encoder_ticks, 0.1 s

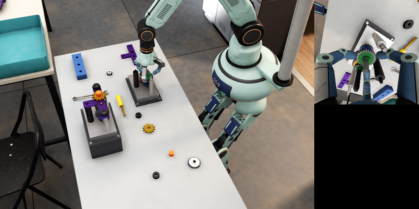R joints 19 22 116 4 34 -12, 392 -145 110, 0 0 -100, 98 -19 0, 52, tips 0 -34 135, 29 16 135, -29 17 135. Torso joints 275. Base. Camera 899 843 1147, -33 -58 -75, -87 49 1
2269,2300,3372,2097,2437,1913,52,0,-34,135,29,16,135,-29,17,135,275,0,0,2048

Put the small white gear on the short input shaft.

2270,2271,3364,2093,2474,1916,46,0,-27,133,25,15,133,-25,14,133,275,0,0,2048
